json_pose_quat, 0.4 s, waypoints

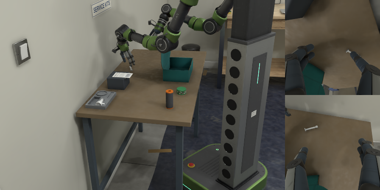R 680 11 988, 54 20 -82, 65 -71 26, 126, tips 0 -75 146, 12 74 147, -12 74 147. L 637 251 897, -10 -22 -97, 99 -15 -7, 94, tips 0 56 146, 12 -55 146, -12 -55 147. Base. Camera -1013 1410 1596, 72 -55 -43, -62 -78 -4
{"right": {"position": [0.680, 0.011, 0.988], "rotation": [0.016, 0.875, 0.379, 0.301], "gripper": 0.126, "thumb": [0.000, -0.075, 0.146], "index": [0.012, 0.074, 0.147], "middle": [-0.012, 0.074, 0.147]}, "left": {"position": [0.637, 0.251, 0.897], "rotation": [0.048, 0.749, 0.652, -0.111], "gripper": 0.094, "thumb": [0.000, 0.056, 0.146], "index": [0.012, -0.055, 0.146], "middle": [-0.012, -0.055, 0.147]}, "base": [0.000, 0.000, 0.000]}

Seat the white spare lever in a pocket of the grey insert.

{"right": {"position": [0.681, 0.011, 0.954]}, "left": {"position": [0.637, 0.251, 0.863], "index": [0.012, -0.055, 0.147]}}
